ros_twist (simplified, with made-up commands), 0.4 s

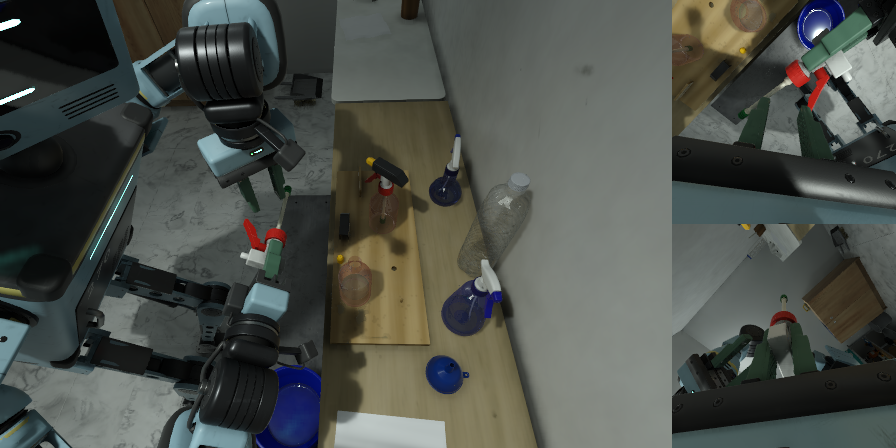R 442 -54 259, 2 99 -14, -49 -11 -87, 16. L 437 4 326, 0 0 -100, -81 -58 0, 33. Base. Camera 572 -330 720, -6 58 -81, 100 3 -5

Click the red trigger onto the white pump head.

right_twist: {linear: {x: 0.001, y: -0.039, z: 0.004}, angular: {x: -0.36, y: 1.37, z: -0.31}}
right_gripper: {position: 0.000}
left_twist: {linear: {x: 0.148, y: 0.100, z: -0.058}, angular: {x: -0.01, y: 0.01, z: 0.47}}
left_gripper: {position: 0.033}
cmd_vel: {linear: {x: 0.000, y: 0.000}, angular: {z: 0.000}}
